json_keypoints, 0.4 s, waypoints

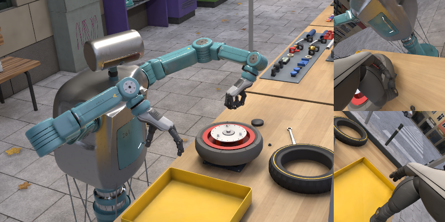R 447 -262 266, 0 0 -100, 100 0 0, 96, tips 15 -12 123, 21 106 124, 4 106 125. L 482 321 132, 0 -1 -100, 56 83 -1, 2, tips 18 -34 107, 18 -57 108, 7 -45 63. Base. Camera 1081 -1378 1020, -43 79 -44, 89 45 -8
{"right": {"points": [447.5, -262.0, 385.6, 389.3, -261.5, 265.6, 505.3, -262.0, 265.5], "thumb": [15.1, -12.1, 123.1], "index": [21.2, 105.7, 124.2], "middle": [4.1, 106.4, 125.3]}, "left": {"points": [482.3, 321.8, 252.1, 488.7, 330.2, 132.0, 476.1, 311.6, 132.2], "thumb": [17.5, -33.5, 106.7], "index": [18.5, -56.8, 107.8], "middle": [6.6, -45.1, 62.7]}, "base": [0.0, 0.0, 0.000]}

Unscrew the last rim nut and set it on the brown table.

{"right": {"points": [447.4, -262.4, 385.5, 389.3, -261.5, 265.5, 505.3, -262.3, 265.4], "thumb": [15.0, -12.0, 123.1], "index": [21.2, 105.6, 124.3]}, "left": {"points": [482.1, 324.0, 156.2, 488.2, 331.9, 36.2, 476.4, 315.7, 36.2], "thumb": [17.6, -36.4, 104.7], "index": [18.5, -54.8, 106.8], "middle": [6.6, -44.1, 65.8]}, "base": [0.1, 0.5, 0.000]}
